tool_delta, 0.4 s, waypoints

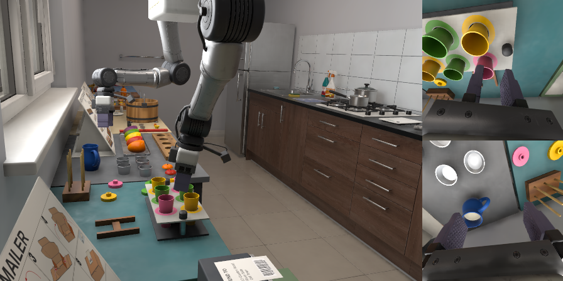R -391 278 1325, 3 99 -15, 12 -15 -98, 94. L -64 341 889, -18 98 0, 0 0 -100, 30. Base. Camera 1262, 1 24 97, 100 -4 0

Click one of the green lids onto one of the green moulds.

R500499500 L425351519498511488500 B500500500
